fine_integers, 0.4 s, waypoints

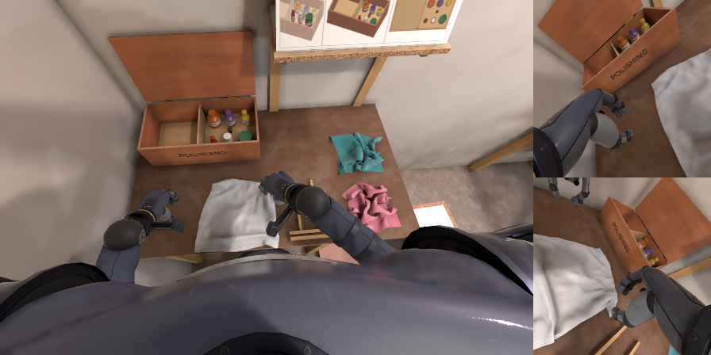R 332 -47 134, 7 -1 -100, 80 59 5, 31, tips 15 24 124, 23 70 125, 7 70 125, -10 40 66, -21 39 60. L 324 264 122, 3 0 -100, -100 1 -3, 30, tips 15 -24 124, 23 -69 125, 6 -70 125, -10 -40 66, -21 -39 59. Base. Head -6 66. Camera 109 -6 781, 41 -4 -91, -10 -100 0
33224,-4690,13443,13868,27443,422,3062,1498,2413,12398,2323,6973,12500,663,6978,12527,-964,3984,6642,-2091,3926,5979,32373,26375,12211,-21953,22182,-379,3023,1520,-2425,12445,2337,-6919,12516,613,-6976,12514,-970,-3997,6621,-2136,-3922,5927,0,0,0,-1000,11486

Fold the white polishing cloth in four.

33544,-12977,12365,20776,23214,404,3048,1495,2423,12399,2363,7009,12502,674,6950,12463,-969,3985,6639,-2068,3927,5994,32373,26382,12199,-21954,22179,-373,3053,1525,-2434,12445,2332,-6904,12514,609,-7002,12486,-974,-4074,6590,-2118,-3923,5931,6,1,-4,-1000,11486
